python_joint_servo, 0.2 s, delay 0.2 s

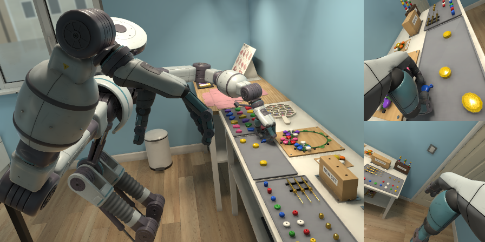R joints 16 82 65 97 87 -105 0, 475 -702 1300, 0 0 -100, 100 0 0, 119, tips 21 -14 152, 30 130 154, 6 130 155. L joints 106 50 -87 104 78 -48 4, 738 110 862, -1 1 -100, -61 79 1, 12, tips 24 -35 134, 26 -81 135, 9 -54 93. Torso joints 409. Camera 611 -1231 1546, -19 91 -37, 98 15 -13
right.servo_j([0.287, 1.435, 1.130, 1.699, 1.514, -1.830, 0.005])
right.gripper.move(0.119)
right.move_thumb(0.021, -0.014, 0.152)
right.move_index(0.030, 0.130, 0.154)
right.move_middle(0.006, 0.130, 0.155)
left.servo_j([1.848, 0.866, -1.525, 1.821, 1.355, -0.846, 0.062])
left.gripper.move(0.012)
left.move_thumb(0.024, -0.035, 0.134)
left.move_index(0.026, -0.081, 0.135)
left.move_middle(0.009, -0.054, 0.093)
torso.move(0.409)

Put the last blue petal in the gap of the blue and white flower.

left.servo_j([1.841, 0.864, -1.525, 1.818, 1.350, -0.840, 0.063])
left.gripper.move(0.003)
left.move_thumb(0.024, -0.039, 0.134)
left.move_index(0.027, -0.072, 0.136)
